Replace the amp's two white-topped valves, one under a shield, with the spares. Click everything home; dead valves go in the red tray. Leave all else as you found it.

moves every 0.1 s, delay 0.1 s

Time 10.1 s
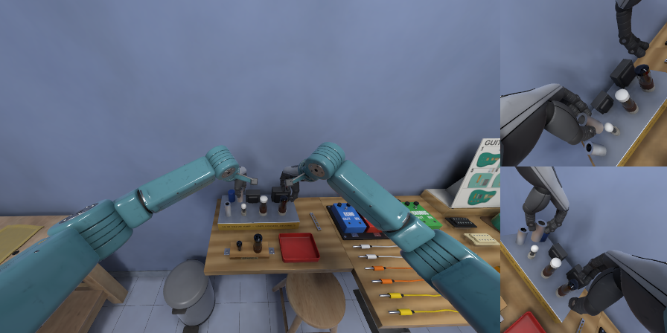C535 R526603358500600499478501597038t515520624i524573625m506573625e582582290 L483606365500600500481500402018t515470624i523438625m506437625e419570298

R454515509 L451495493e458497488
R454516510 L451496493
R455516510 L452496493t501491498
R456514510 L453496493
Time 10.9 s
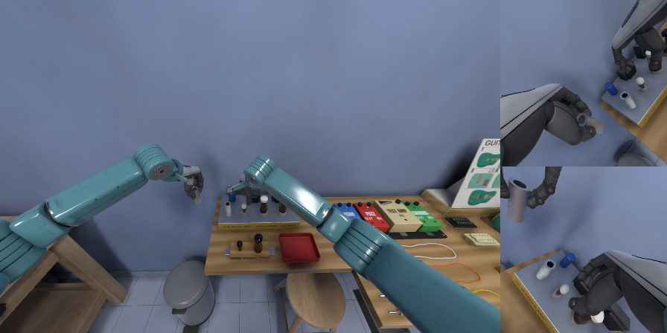C535 R493615365500600499478501597038t515520624i524573625m506573625e555582296 L447603360501600500481500402019t515471624i524437625m507437625e392568285

R496514501 L484498497
R500508500 L491499499
hold
hold
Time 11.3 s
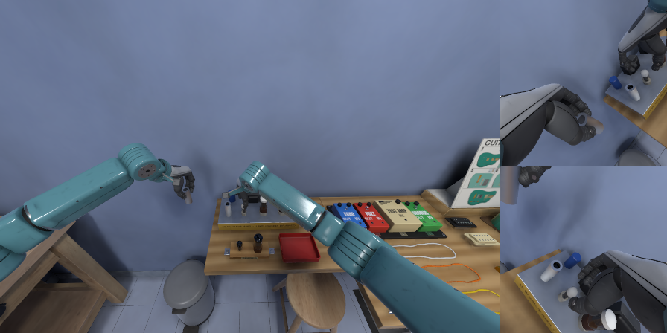C535 R490620365500600500478500597038t515520624i524573625m506573625e551583295 L441602359501600500481500402019t515471624i524437625m507437625e387567282

hold
hold
R500506501t500505500i500495500m500495500e501499501
R500512501
R500516501t500505500i500495500m500495500
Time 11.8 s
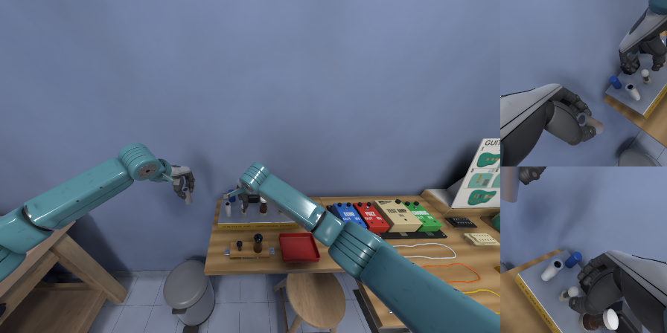C535 R491623366500600500478500597031t515523624i524569625m506569625e552583295 L441602359500600500481500402019t515471624i524437625m507437625e387567282

R500518500t500504500i500495500m500495500
R500515500t500504500i500495500m500495500
R500510500t500504500i500495500m500495500
R500505500t500504500i500495500m500495500
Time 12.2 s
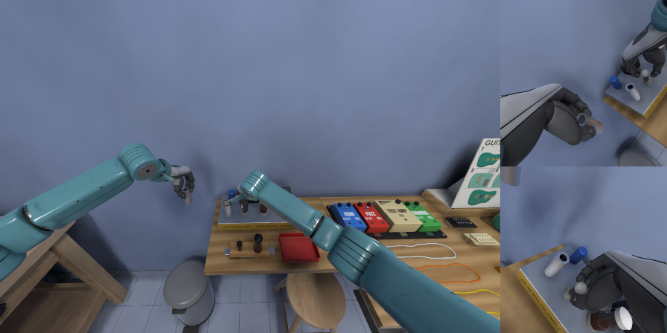C535 R491628366500600500478500597022t515528624i524564626m506564625e551585294 L441602359500600500481500402019t515471624i524437625m507437625e387567282

Rt500504500i500495500m500495500
Rt500504500i500494500m500495500
Rt499500500i500498500m500499500
Rt500509497i499495498m500495497
